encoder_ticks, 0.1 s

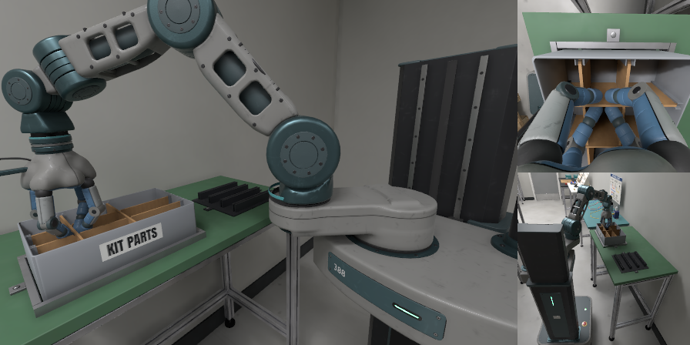R joints 33 5 32 84 2 63 81, 546 -367 87, -1 -1 -100, -51 -86 1, 13, tips 0 -16 156, 16 0 156, 0 16 156, -16 0 156. Torso joints 580. Base. Camera 491 216 307, -54 -80 -24, -83 56 -3
2422,2105,2415,3007,2068,2767,2970,13,0,-16,156,16,0,156,0,16,156,-16,0,156,580,0,0,2048

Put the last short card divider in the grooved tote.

2422,2105,2406,2997,2069,2786,2969,23,0,-21,157,21,0,157,0,21,156,-21,0,157,580,0,0,2048
